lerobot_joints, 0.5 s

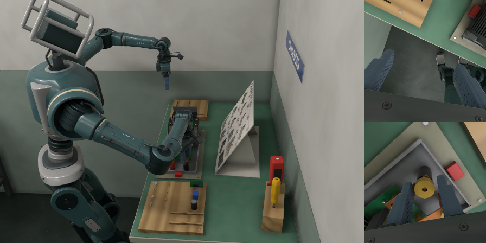R joints 58 33 -73 95 -117 90 109, 457 -142 53, 0 0 -100, -78 -62 0, 33. L joints 102 49 -105 84 -82 84 -160, 524 298 214, 0 0 -100, -24 -97 0, 84. Torso joints 450. Base. Camera 44 -1335 995, 28 81 -51, 94 -35 -4
{"right_j1.pos": 57.5, "right_j2.pos": 33.5, "right_j3.pos": -73.0, "right_j4.pos": 94.8, "right_j5.pos": -116.6, "right_j6.pos": 90.3, "right_j7.pos": 108.8, "right_grip.pos": 30, "left_j1.pos": 101.8, "left_j2.pos": 48.9, "left_j3.pos": -105.4, "left_j4.pos": 84.5, "left_j5.pos": -81.6, "left_j6.pos": 84.3, "left_j7.pos": -159.7, "left_grip.pos": 77, "t1.pos": 450.0, "forward.pos": 0.0, "left.pos": 0.0, "turn_left.pos": 0.0}

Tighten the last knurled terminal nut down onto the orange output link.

{"right_j1.pos": 62.7, "right_j2.pos": 35.0, "right_j3.pos": -80.1, "right_j4.pos": 95.2, "right_j5.pos": -112.7, "right_j6.pos": 85.8, "right_j7.pos": 47.6, "right_grip.pos": 30, "left_j1.pos": 101.8, "left_j2.pos": 48.9, "left_j3.pos": -105.4, "left_j4.pos": 84.5, "left_j5.pos": -81.6, "left_j6.pos": 84.3, "left_j7.pos": -159.7, "left_grip.pos": 77, "t1.pos": 450.0, "forward.pos": 0.0, "left.pos": 0.0, "turn_left.pos": 0.0}
